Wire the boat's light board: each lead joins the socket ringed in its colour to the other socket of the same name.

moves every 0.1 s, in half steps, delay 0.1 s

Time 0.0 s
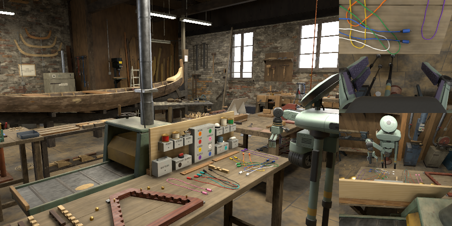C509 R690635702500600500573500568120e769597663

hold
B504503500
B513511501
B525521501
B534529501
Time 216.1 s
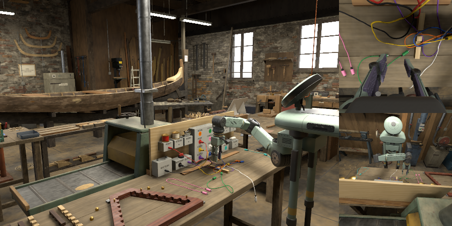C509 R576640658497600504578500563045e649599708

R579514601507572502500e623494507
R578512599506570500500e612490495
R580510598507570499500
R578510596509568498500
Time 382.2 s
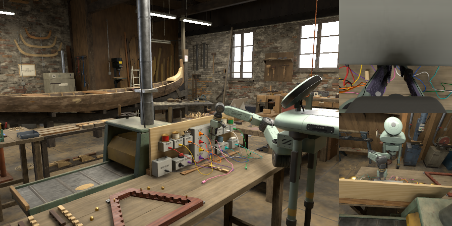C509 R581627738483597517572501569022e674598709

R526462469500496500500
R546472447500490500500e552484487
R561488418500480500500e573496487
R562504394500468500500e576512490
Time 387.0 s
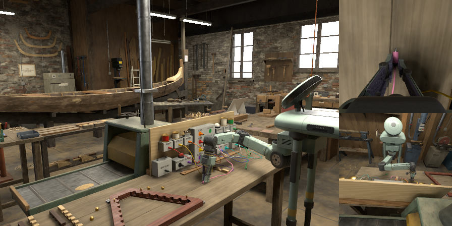C509 R552665634484597483428500569013e627619705

R538430517e537466513
R554432522
R565434529
R569432531
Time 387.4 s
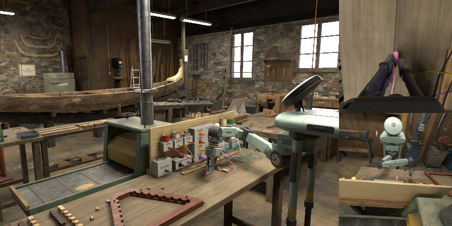C509 R562651638483597483428499569013e637613708

R573432532e568478518
R574432531e567478513
R574432531e566482512
R571434531e559484507
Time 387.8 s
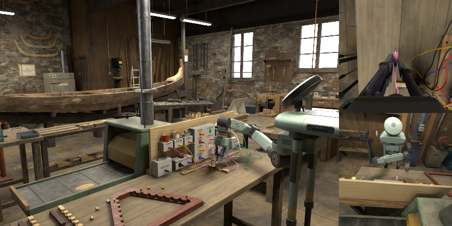C509 R577636645483597483428499569013e651609711

R571434539499504498500e566486506
R569440546499510498500e571490505
R559456565499522498500e582492503
R549472584500536497500e607476492
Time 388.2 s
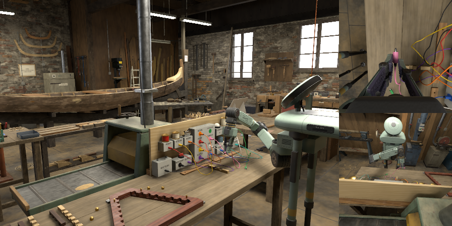C509 R590625653482597484431500573013e662607712

R543484605502550499500e619476485
R540490614500558500500e608492484
R537494619500560500500e589502484
R535496620500562500500e581500480
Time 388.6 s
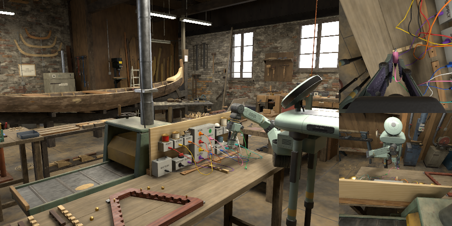C509 R600622678478597492468501595013e689605709

R535496617502560499500e567496479
R535496620503560500500e560494477
R536498622503562500500e550492478
R536496622503562500500e540490479
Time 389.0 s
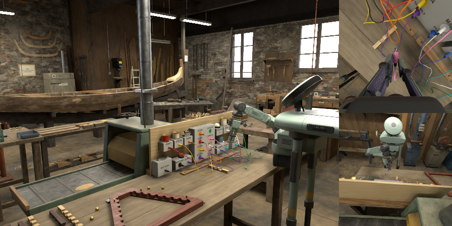C509 R607621700476597501505501600013e699604706

R535496620502562499500e530488482
R533496624502562499500e517482486
R523496631503560500500e499480493
R510498637503558500500e477480501
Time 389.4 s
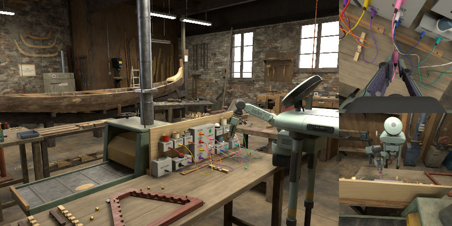C509 R614620726479597511548501588013e706602702

R490502630503546500500e455484512
R473504613503534500500e442488518
R470504576503520500500e448490516
R476502539
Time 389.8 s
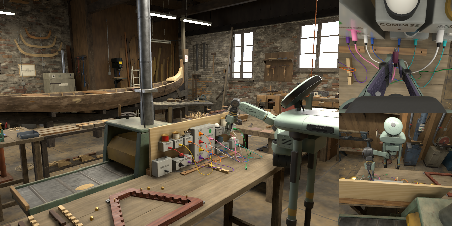C509 R612620751483597516572501569013e698599704

R486500515
R493500504
hold
hold
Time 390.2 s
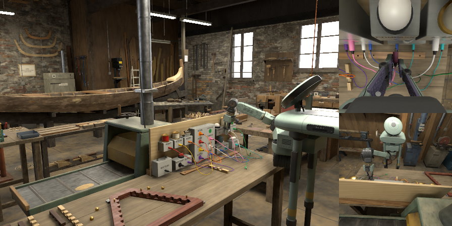C509 R610621754483597518573500568013e693598705

hold
R495500504
R491500508500498500500
R488500513500496500500
R486500515500496500500
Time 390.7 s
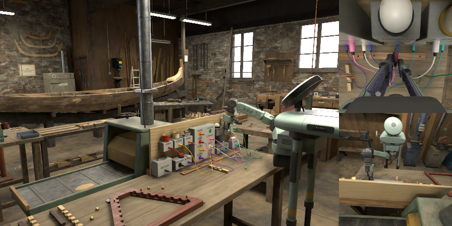C509 R609621755483597517572500569013e691598706

R488500513
R489500512500498500500
R489500512
R488502513501500502500
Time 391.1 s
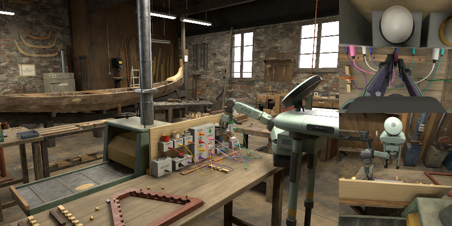C509 R606621758483597517571500570013e688599707

R486502515505500503500
R486502517507500505500
R486502520
R484502519504500505500
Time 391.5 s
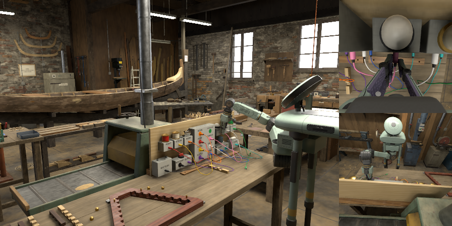C509 R605621760482597518571500571013e686599708

R486504517
hold
R495502507501502502500
R498500501499502498500
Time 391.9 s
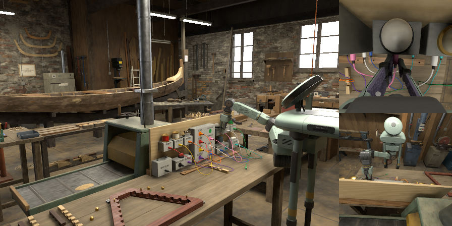C509 R604621760482597517570500571013e685599708

R499500498
hold
hold
R500500500500500500510
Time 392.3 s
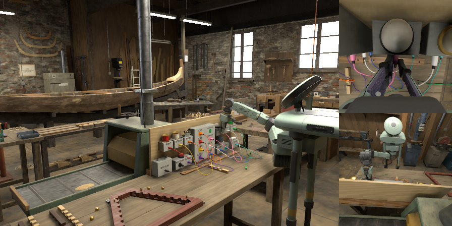C509 R604621760483597517571500571013e685599708

R500500500500500500506
hold
hold
R502490499500500500526e500488494
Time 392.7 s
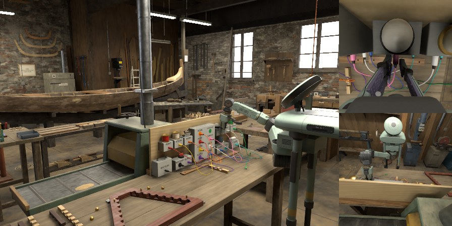C509 R604621760483597517571500571019e685599708

R505474496
R515462484500498500500
R532466464500494500500
R554480440500482500500e568498481
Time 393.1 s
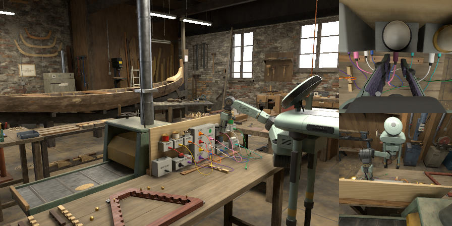C509 R605616759483597517571500571031e685596707

R573496416500464500500e597516477
R577514396500446500500e607538477
R575532382497432500500e607546471
R564546379496422498500e596542465
